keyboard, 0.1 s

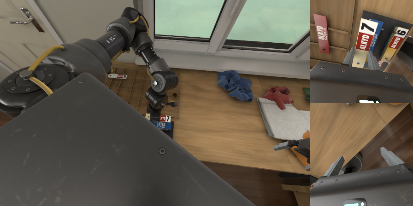R 573 564 62, 0 100 0, 77 0 -64, 110. L 6 637 275, 0 100 0, -12 0 -99, 37. Head 40 60. Camera 1459, 0 87 50, 100 0 0

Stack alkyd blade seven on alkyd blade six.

L> s22 x9
